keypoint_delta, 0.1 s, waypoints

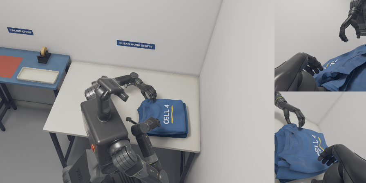R 145 1487 973, 16 97 20, 63 -26 73, 50, tips 14 15 124, 21 79 125, 4 79 125, -12 80 122, -27 82 110. L 152 1545 1246, 45 62 -64, -47 77 42, 40, tips 15 -19 124, 21 -74 126, 4 -74 126, -12 -75 122, -27 -77 110. Base. Camera 2444, 3 76 65, 100 -4 0

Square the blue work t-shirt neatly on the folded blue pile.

R499501499500500499505496505t500500500i500500500r500500500l500500500 L495498508497507504505496498t500503500i500496500m500497500r500497500l500497500 B500500500
